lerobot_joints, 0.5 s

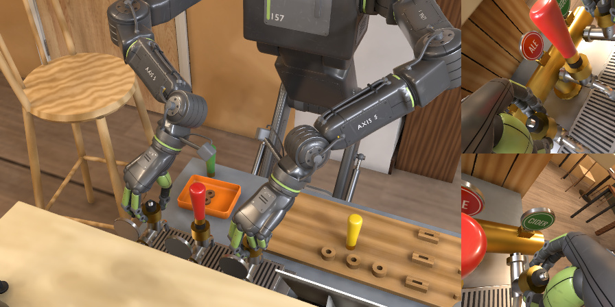R joints 86 18 -97 73 51 -81 93, 627 -108 155, 0 0 -100, 86 -51 0, 29, tips 15 25 124, 24 69 125, 5 69 125, -10 43 56, -22 42 51. L joints 97 28 -116 75 89 -34 22, 626 111 153, -1 -1 -100, -87 50 0, 29, tips 15 -25 124, 23 -69 125, 5 -69 125, -10 -43 56, -22 -42 50. Torso joints 424. Base. Camera 1284 385 985, -69 -33 -65, -42 91 -2
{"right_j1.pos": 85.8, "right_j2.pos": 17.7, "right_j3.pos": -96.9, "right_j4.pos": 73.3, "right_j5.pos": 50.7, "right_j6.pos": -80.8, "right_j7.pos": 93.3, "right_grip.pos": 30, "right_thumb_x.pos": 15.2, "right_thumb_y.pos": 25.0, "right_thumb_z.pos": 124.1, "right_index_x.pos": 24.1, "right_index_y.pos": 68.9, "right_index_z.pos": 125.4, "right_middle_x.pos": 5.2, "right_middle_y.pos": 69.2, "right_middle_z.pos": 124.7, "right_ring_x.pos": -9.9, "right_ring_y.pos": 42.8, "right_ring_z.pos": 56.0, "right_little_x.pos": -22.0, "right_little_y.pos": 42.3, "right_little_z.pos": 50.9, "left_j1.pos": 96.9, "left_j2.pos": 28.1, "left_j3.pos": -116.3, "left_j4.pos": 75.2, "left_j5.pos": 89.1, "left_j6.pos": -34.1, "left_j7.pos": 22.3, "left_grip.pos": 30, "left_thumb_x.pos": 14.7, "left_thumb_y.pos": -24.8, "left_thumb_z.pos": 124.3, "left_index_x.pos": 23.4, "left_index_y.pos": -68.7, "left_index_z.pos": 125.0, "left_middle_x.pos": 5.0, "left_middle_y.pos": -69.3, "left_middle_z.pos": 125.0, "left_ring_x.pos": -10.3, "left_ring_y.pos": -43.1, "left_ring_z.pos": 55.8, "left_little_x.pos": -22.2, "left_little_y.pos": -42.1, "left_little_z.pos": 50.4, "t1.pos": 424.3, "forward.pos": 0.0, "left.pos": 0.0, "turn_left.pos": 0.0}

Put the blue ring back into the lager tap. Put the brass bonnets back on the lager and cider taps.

{"right_j1.pos": 85.0, "right_j2.pos": 3.8, "right_j3.pos": -96.5, "right_j4.pos": 51.5, "right_j5.pos": 56.1, "right_j6.pos": -96.5, "right_j7.pos": 113.7, "right_grip.pos": 15, "right_thumb_x.pos": 18.4, "right_thumb_y.pos": 54.6, "right_thumb_z.pos": 113.9, "right_index_x.pos": 21.6, "right_index_y.pos": 53.5, "right_index_z.pos": 120.4, "right_middle_x.pos": 6.0, "right_middle_y.pos": 56.0, "right_middle_z.pos": 119.8, "right_ring_x.pos": -10.0, "right_ring_y.pos": 43.1, "right_ring_z.pos": 56.0, "right_little_x.pos": -21.7, "right_little_y.pos": 42.4, "right_little_z.pos": 50.7, "left_j1.pos": 80.8, "left_j2.pos": 26.2, "left_j3.pos": -86.6, "left_j4.pos": 56.0, "left_j5.pos": 108.6, "left_j6.pos": -55.4, "left_j7.pos": -43.2, "left_grip.pos": 15, "left_thumb_x.pos": 17.0, "left_thumb_y.pos": -54.4, "left_thumb_z.pos": 114.1, "left_index_x.pos": 21.5, "left_index_y.pos": -54.1, "left_index_z.pos": 121.2, "left_middle_x.pos": 5.2, "left_middle_y.pos": -53.8, "left_middle_z.pos": 119.2, "left_ring_x.pos": -10.7, "left_ring_y.pos": -42.6, "left_ring_z.pos": 55.6, "left_little_x.pos": -21.5, "left_little_y.pos": -41.2, "left_little_z.pos": 51.1, "t1.pos": 425.3, "forward.pos": 0.0, "left.pos": 0.1, "turn_left.pos": 0.0}
